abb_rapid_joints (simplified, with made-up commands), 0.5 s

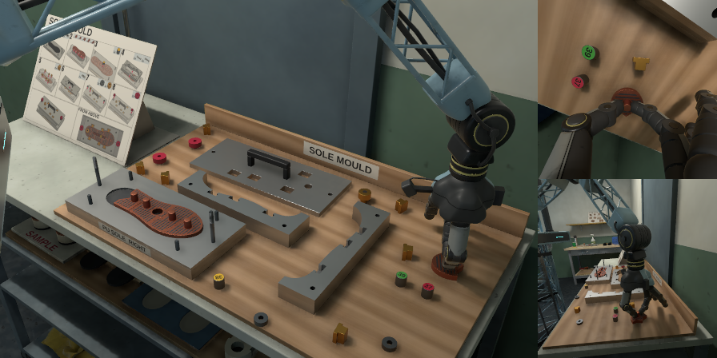R joints -8 67 -13 72 18 43 -72, 873 3 48, 0 0 -100, 49 87 0, 7, tips 0 -17 175, 30 113 166, 0 14 177, -30 114 166. Torso joints 680. Base. Camera 314 -640 729, 26 79 -55, 95 -32 0
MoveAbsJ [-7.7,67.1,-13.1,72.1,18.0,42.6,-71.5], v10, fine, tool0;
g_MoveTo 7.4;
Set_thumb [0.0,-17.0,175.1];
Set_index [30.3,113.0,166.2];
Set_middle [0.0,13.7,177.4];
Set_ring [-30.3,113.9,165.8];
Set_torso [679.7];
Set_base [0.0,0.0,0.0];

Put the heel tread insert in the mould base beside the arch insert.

MoveAbsJ [-9.8,61.4,-13.2,79.3,17.8,41.1,-69.8], v100, fine, tool0;
g_MoveTo 0.0;
Set_thumb [0.0,5.4,164.5];
Set_index [30.3,97.6,175.9];
Set_middle [0.0,-19.2,159.5];
Set_ring [-30.3,100.2,173.9];
Set_base [-0.1,0.0,0.0];
